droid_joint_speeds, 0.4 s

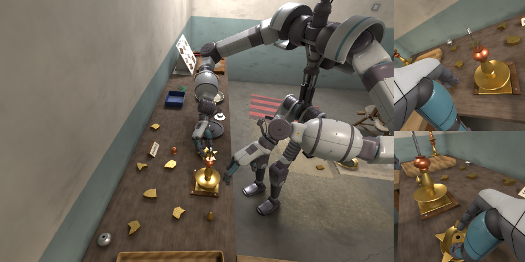R joints 67 42 -93 100 36 -23 78, 611 20 32, -15 56 -82, 96 27 1, 17, tips 22 32 153, 23 84 155, 9 54 93. L joints 43 63 -50 119 34 -65 54, 605 300 143, 0 0 -100, -100 0 0, 119, tips 22 14 152, 30 -130 154, 6 -130 154. Torso joints 549. Base. Camera 1062 763 839, -36 -70 -61, -90 43 4

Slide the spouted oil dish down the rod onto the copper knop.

[-0.01, 0.00, 0.01, -0.01, 0.02, 0.00, -0.02, 0.86, 0.000, 0.000, 0.000, 0.000, 0.000, 0.000, 0.000, 0.000, 0.000, 0.00, 0.00, 0.00, 0.00, 0.00, 0.00, 0.00, 0.00, 0.000, 0.000, 0.000, 0.000, 0.000, 0.000, 0.000, 0.000, 0.000, 0.001, 0.000, 0.000, 0.000]
